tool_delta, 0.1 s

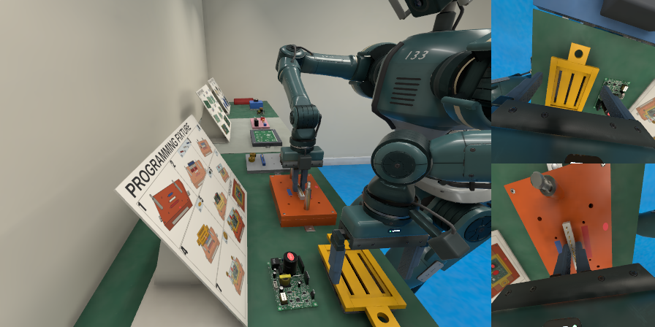R 150 347 604, 0 100 0, 100 0 4, 11. L 201 328 282, 0 100 0, -100 0 -6, 110. Base. Camera 400, -1 41 91, 100 2 0

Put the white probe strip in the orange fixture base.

R500500506500500500489
